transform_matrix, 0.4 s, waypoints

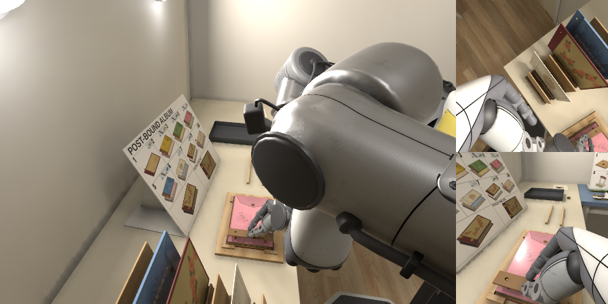R 529 29 865, 57 1 -82, 2 -100 0, 0, tips 17 41 134, 17 62 135, 7 48 73, -11 44 65. L 477 251 1125, 2 -76 -65, 2 -64 76, 10, tips 15 -31 134, 17 -69 135, 7 -47 80, -11 -43 71. Base. Camera 539 546 1411, 11 -85 -52, -99 -14 4
right matrix: 0.824 0.024 0.566 0.529 0.020 -1.000 0.013 0.029 0.566 0.001 -0.824 0.865; gripper: 0.000; thumb: 0.017 0.041 0.134; index: 0.017 0.062 0.135; middle: 0.007 0.048 0.073; ring: -0.011 0.044 0.065
left matrix: 1.000 0.019 0.022 0.477 0.029 -0.645 -0.764 0.251 -0.001 0.764 -0.645 1.125; gripper: 0.010; thumb: 0.015 -0.031 0.134; index: 0.017 -0.069 0.135; middle: 0.007 -0.047 0.080; ring: -0.011 -0.043 0.071
base: 0.000 0.000 0.000

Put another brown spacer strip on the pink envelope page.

right matrix: 0.824 0.025 0.566 0.529 0.021 -1.000 0.013 0.029 0.566 0.001 -0.824 0.859; thumb: 0.017 0.046 0.133; index: 0.018 0.057 0.134
left matrix: 1.000 0.019 0.022 0.477 0.029 -0.646 -0.763 0.251 -0.001 0.763 -0.646 1.125; gripper: 0.011; index: 0.017 -0.070 0.135; middle: 0.007 -0.047 0.081
